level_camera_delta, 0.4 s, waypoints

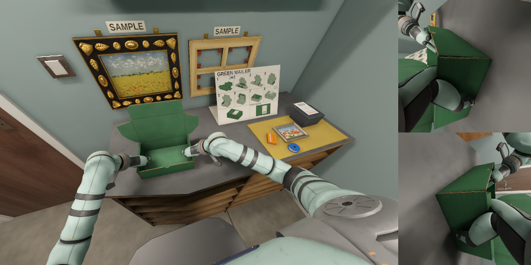R -33 544 364, -12 84 53, -98 0 -21, 3, tips 10 29 102, 15 45 102, 4 46 102. L -248 550 317, -21 83 51, -96 -7 -28, 3, tips 12 -30 104, 17 -45 103, 4 -46 103. Base. Head -18 44. Camera 566, 1 74 68, 100 -2 0

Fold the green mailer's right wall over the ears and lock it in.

R497513506501501496497t506524489i502488495m500497499 L501500502503501500497t500496499i500502499m500501500 B500500500
